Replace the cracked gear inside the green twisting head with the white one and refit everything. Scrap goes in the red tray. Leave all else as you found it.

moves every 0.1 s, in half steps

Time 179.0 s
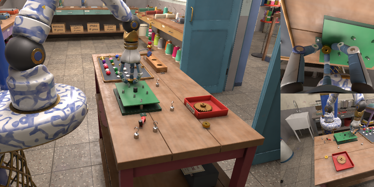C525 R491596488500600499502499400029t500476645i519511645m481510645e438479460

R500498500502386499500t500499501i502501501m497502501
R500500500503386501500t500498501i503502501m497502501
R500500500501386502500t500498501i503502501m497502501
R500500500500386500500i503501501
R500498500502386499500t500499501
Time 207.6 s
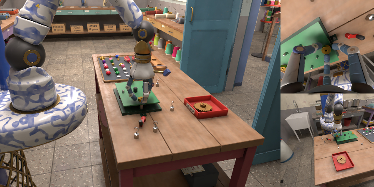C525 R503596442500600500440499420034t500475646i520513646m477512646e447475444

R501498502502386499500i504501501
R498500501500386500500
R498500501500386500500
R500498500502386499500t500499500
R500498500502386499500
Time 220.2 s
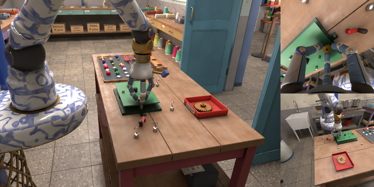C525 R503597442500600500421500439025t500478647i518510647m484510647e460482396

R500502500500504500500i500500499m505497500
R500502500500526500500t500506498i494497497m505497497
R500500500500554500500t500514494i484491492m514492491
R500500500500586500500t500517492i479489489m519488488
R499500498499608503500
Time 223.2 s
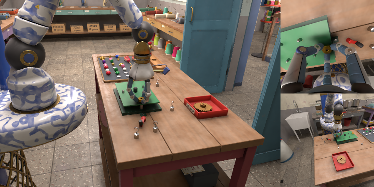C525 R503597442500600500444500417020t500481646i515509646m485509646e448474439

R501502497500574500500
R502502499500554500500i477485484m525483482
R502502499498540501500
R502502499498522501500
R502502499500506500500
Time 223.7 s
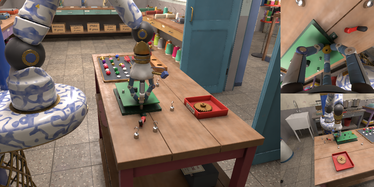C525 R503597442500600500417500445020t500481646i515509646m485509646e447475442

hold
hold
R501502497500514500500
R501502497500534500500
R501502497498552501500
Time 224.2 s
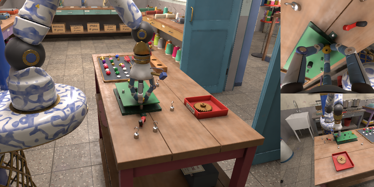C525 R503597442500600501410500456020t500481646i515509646m485508646e447475442

R503502497498560501500
R503502497500556500500e495510535
R503502497500544500500e493514542
R503502497498524501500m526483481
hold
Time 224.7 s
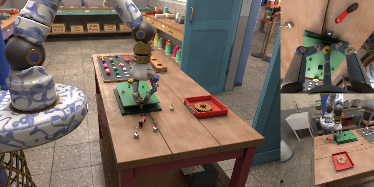C525 R503597443500600500400500497020t500481646i515509646m485509646e445477450

hold
Rt500516492i482488489m520486487
R502500495500494500500t500505498i494496497m507495497e497502510
R502498495500474500500t500499500i501500500m499500500e496502508
R501496497499448498500t500499500i501500500
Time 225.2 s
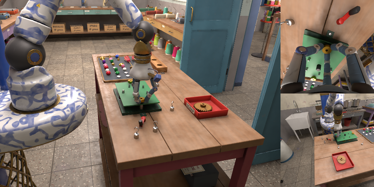C525 R503596442500600500401500485024t500479646i515511646m482510647e445478451

R501498497499420498500t500498500i502500500m500501500
R501500497500400500500t500498499i502500499m500501499
R500500500500392500500t500494500i505503500m496504499
R500498500500390500500t500494500i506503500m495504499
R500498500500390500500t500497501
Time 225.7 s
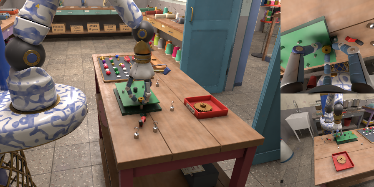C525 R503596442500600500455500411036t500473646i521513646m477513646e446475444

R500500500500390500500m498501500
R498500501500390500500
R498500501502394499500i501500501
R500498500502412499500
R500498500500434500500
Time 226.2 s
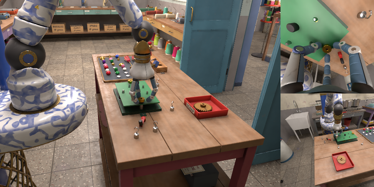C525 R503596442500600500544500410038t500473647i523513647m476514646e448474437

R500500500500464500500
hold
hold
hold
R500502500t500506500i495497500m504498500
hold
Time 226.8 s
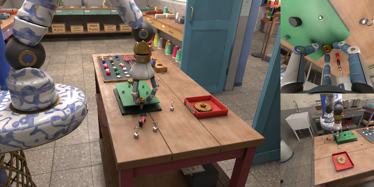C525 R503596442500600500552500415033t500477647i521512647m478513647e448474436

R500504500t500506500i495497500m504497500
Rt500506499i495497499m504497500
Rt500501499i495497499m504497500
Ri499499499m504498500
Rm504498500
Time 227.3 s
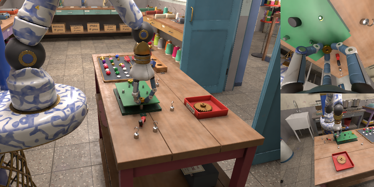C525 R503597442500600500552500415024t500479647i517510647m483510647e448474436

R499500498500502500500i499499500m501500500
R499500498500516500500t500509497i488494495m510495495
R500500500500532500500t500516493i480489489m517490490
R500500500500550500500t500516492i479489488m517490489
R500498500500562500500t500515493m516489490
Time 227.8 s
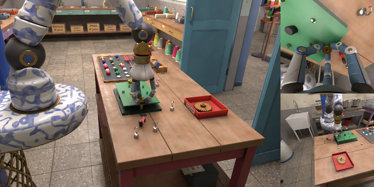C525 R503597442500600500526500403021t500480646i517507646m486510646e448474438

R502498499500558500500t500515493i479491489m515488490
R502498499500544500500i478492488m515487490
R502498499500524500500t500517492i477491487m516485489
Rt500519491i474490485m519484487
Rt500521489i472489483m521482484
hold
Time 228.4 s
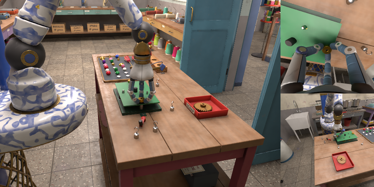C525 R503597442500600500500500400020t500481646i516507646m486510646e448475440

R500498500500504500500i472490483m521481484
R499498498500516500500
R499498498500532500500
R500498500500552500500
R502498499498564501500
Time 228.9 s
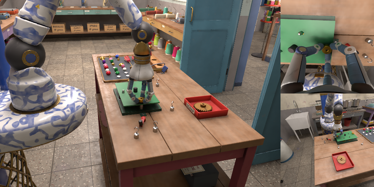C525 R503597442500600500471500404020t500481646i516507646m486511646e447475441

R502498499498558501500i472491483m520480484
R501498497500544500500
R501498497500524500500i471493483m519477483
R499498498500508500500i472495484m519476483
R498498501
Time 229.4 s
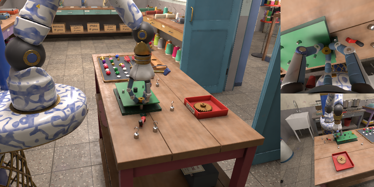C525 R503597442500600500447500415020t500480646i515505646m486512646e447476444

R498498501500502500500i472497484m519474482
hold
Rt500516492i479494489m517482487
Rt500506498i492499497m506493497
R498496501t500499500i501500500m500501500
Rt500499500m499500500
R499496498t500498500i500501500m498500500
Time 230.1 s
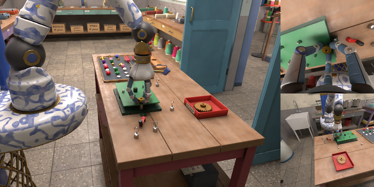C525 R503597442500600500447500415024t500478647i518505646m485514647e447475444

R500496500t500498499i500501499m498500499
R500492500t500495499i505505499m494502499
R499478498t500492500i510509500m491502500
R499464492500494500500t500494501i508508501
R498460463500470500500i504505501m494500501
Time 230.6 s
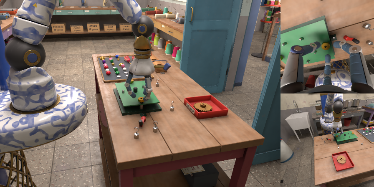C525 R503591440500600500451500413042t500470647i526514646m476515646e444473442

R495464430500444500500
R493476405500428500500
R492490397500418500500
R491500393500414500500
R491504393498414501500
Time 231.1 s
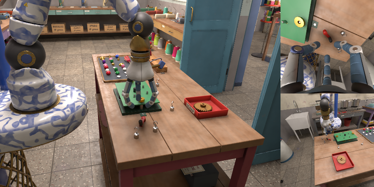C525 R501587414500600501520501402044t500470647i526515647m474515647e442470428

R492516401497418499500
R493532418500428500500
R494538447500456500500
R498536475498482501500
R498522494
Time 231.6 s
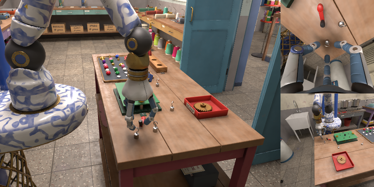C525 R499595399499600500559501419044t500470647i526515647m474515647e449472421

hold
hold
hold
hold
R500512500t500506500i495497500m505497500
R499526498t500512500i490495500m510494500
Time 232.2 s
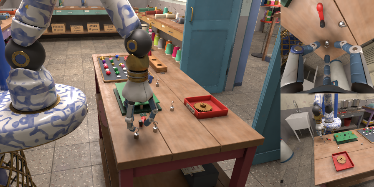C525 R499596399500600500559500419043t500470647i526515647m474515647e450473421

R499534498t500513500i489494500m511494500
R498536501499502498500t500503499i496498499m503498499
R498534501t500506498i492495497m508496497
R498528501t500501500i499499500m501499500
R500518500t500504499i496498499m504498499
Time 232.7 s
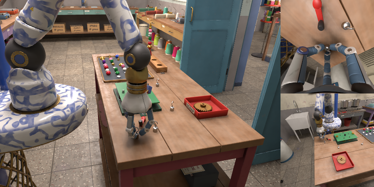C525 R499605399500600500559500419017t500483646i514508645m486508645e457477420

R500510500t500505498i494497497m506496497
Rt500499500i500501500m500500501
Rt500502499i497499499m502499499
R500500500t500505498i494496497m507497497
Rt500507497i491495496m509495495
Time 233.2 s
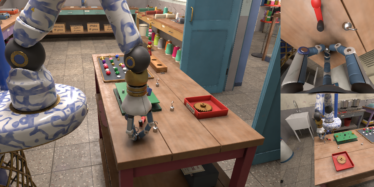C525 R499607399500600500558500419013t500485645i512507645m487507645e458477420

hold
hold
R500496500
R500478500
R499456504
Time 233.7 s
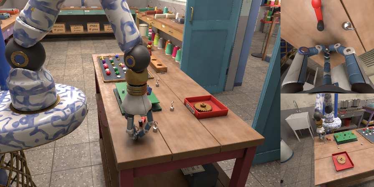C525 R499606399500600500558500419011t500486645i511507645m488507645e456476420

R498430518
R500414536
R497426565
R495450590
R494476606501498502500
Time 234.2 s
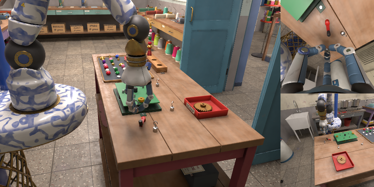C525 R498587412501600499558499419011t500486645i511507645m488507645e440469425

R494492612
R495500614
R494502612
R495508608
R494516599
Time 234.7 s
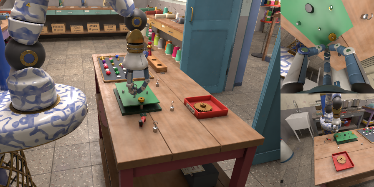C525 R497587442500600499559499419011t500486645i511507645m488507645e438469433

R496526569
R499532534
R499522511
hold
hold
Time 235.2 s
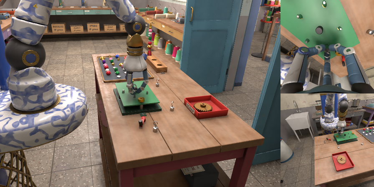C525 R496593452500600499559499419011t500486645i511507645m488507645e441471438

hold
hold
R500504500t500514493i482490488m517489489
R501510502t500525484i470483474m530482475
R501514502t500531477i464479464m536479464
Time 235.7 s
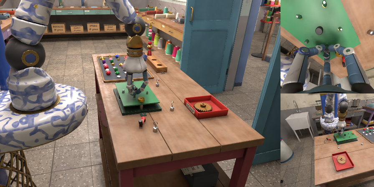C525 R496594452500600500559500419009t500487645i509506643m488506645e442472439

R500512500i466480466
R499510498i467480467m537480464
R499510498i468480468
R500512500m537479464
R500512500
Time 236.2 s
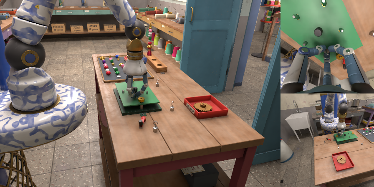C525 R496597452500600500559500419008t500488644i508507643m488507645e444473440

R499514498
R497518499
R497520499
R497522499
hold
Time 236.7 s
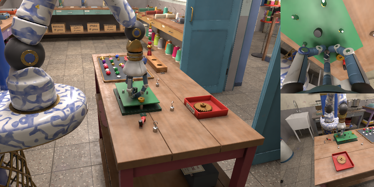C525 R497597452501600500559500419008t500488644i508507643m488506644e445473440

hold
R497512499
R497502499
R497498499
R499494498
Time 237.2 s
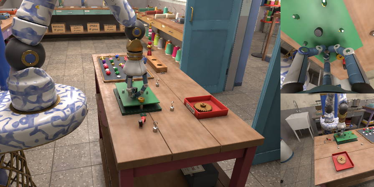C525 R496597452500600500559500419008t500488644i508507643m488506645e444473440

R499494498
hold
hold
R500498500t500516491i481488486m522488485
R500500500t500500499i499500500m501500500
Rt500499500i501500500m499500500
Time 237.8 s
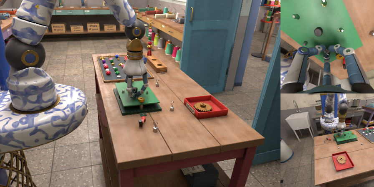C525 R496597452500600500559500419011t500486644i509507644m486507645e444473440

Rt500499500i501500500m499501500
R500498500t500499499i501500499m499501499
R500494500t500498499i501501499m499501499
R500478500t500490501i510505501m492505500
R501456497t500486502i515507502m490506501
R504428492500490500500t500490502i512506503m491506502
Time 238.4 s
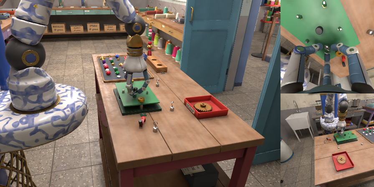C525 R496591452500600500559500419030t500476645i518512645m479511645e441471438

R509412482500476500500t500495501i507503502
R519414457500446500500i503501501
R530428433500418500500
R539458410498406501500
R543486398498404501500
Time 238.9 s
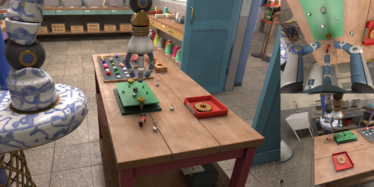C525 R502572438501600500593499463042t500471646i525515646m475515647e433467427

R547500395498404501500
R545508398500404500500t500499500
R540532406499402498500
R534558421499408498500
R522582446497430499500
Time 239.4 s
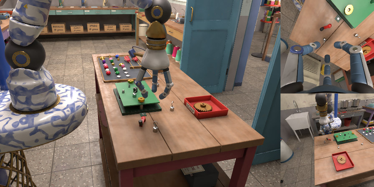C525 R513578412500600501587500549043t500470646i525515646m475515647e446471422

R513592470497456499500
R504576488499478498500
R499552496
R498526501
hold
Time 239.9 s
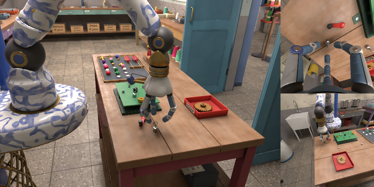C525 R515595407500600500575500566043t500470646i525515646m475515647e457477420

hold
R500500500
hold
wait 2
R500512500t500505500i496497500m505497500
R498524501t500510500i491495500m510494500
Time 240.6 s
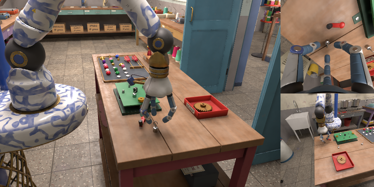C525 R515596408500600500575500566043t500470646i525515646m475515647e458477420

R498534501t500511500i490494500m511494500
R498538501t500510500i494497500m505497499
R500534500t500504500i496497500m504497499
R500528500t500499500i499499499m502499499
R500518500t500502499i494497498m507496498
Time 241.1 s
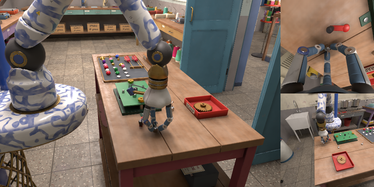C525 R515606408500600500575500566018t500482646i515509646m486508646e464481420

R500510500t500502500i498499500m501500500
Rt500502499i498499499m501499499
Rt500504498i495497497m504498497
Rt500507497i491495495m508495496
hold
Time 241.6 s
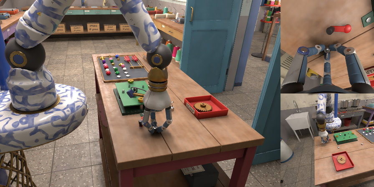C525 R515607408500600500575500566012t500485645i512507645m488507644e464482419

hold
hold
R500496500i493495496
R500478500
R499456504498498501500
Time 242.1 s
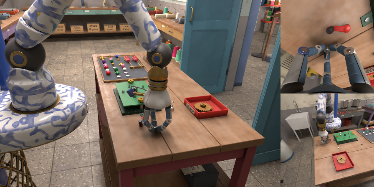C525 R515605408500600500575500566011t500485645i512507645m489506645e463481420

R497430516498496501500e458470519
R496414533500492500500
R494426561500486500500
R492450587500484500500
R490476605501482502500
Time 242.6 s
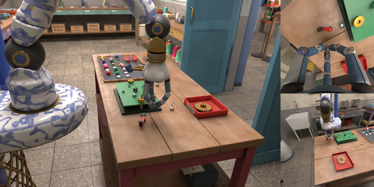C525 R514588418501600499570500571011t500485645i512507645m489506645e450473425

R487492610501482502500
R487500610500482500500
R487502610500482500500
R488508608503482501500
R489516599503484501500
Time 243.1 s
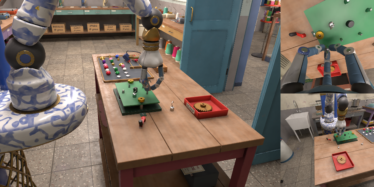C525 R510587451500600499556501583011t500485645i512507645m489506645e449474434

R493528566502490499500
R496532533502494499500
R498522511
Rt500506497m507497496
hold
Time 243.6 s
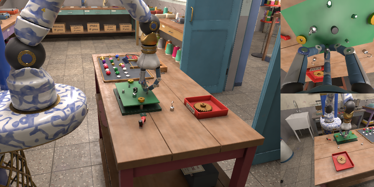C525 R509593460500600500551500586011t500485645i512507645m489506645e452476439

hold
hold
R501504502t500514492i483489489m517491489
R501512502t500525483i470482475m529484475
R501514502t500531478i464478465m535480466
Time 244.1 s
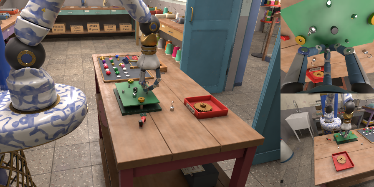C525 R509593461500600500551500586010t500486645i512507645m490506644e453477439

R500512500t500530478i464478464
R500510500m533480468
R498510501m532480469
R497510499i463479464
R499512498
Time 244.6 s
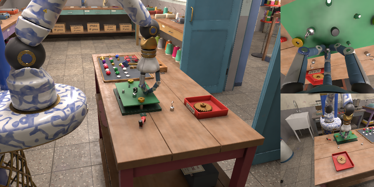C525 R509597461500600500551500586008t500487644i512506644m492506643e454478440

R500514500
R498516501
R497520499
R497522499i464479465m533480467
hold
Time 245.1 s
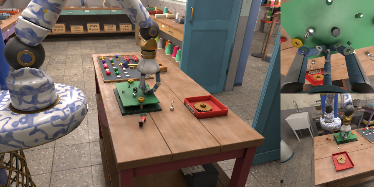C525 R510598461501600500551499586008t500488643i511507644m491506643e455478440

hold
R498510501
R498502501
R498496501
R498492501
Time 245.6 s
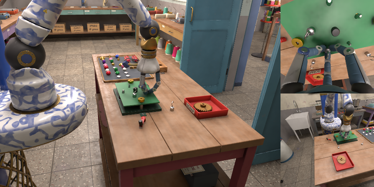C525 R509597461500600500551500586008t500487643i511507644m491506643e454478440

hold
R500494500
hold
hold
R498498501t500516491i479488485m519488486
R498500501t500501500i499500500m501500500
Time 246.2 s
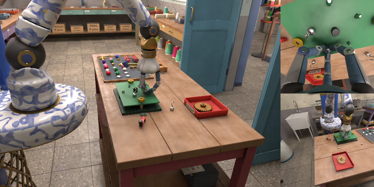C525 R509597461500600500551500586008t500487644i511507644m491506643e454478440

Rt500499500i501500500m500501500
R500498500t500499500i501501500m500501500
R500498500t500499499i501501499m500500499
R500494500t500498499i501501499m499501499
R500478500t500489501i509505501m489506501
R501458497t500486502i511506502m485508502
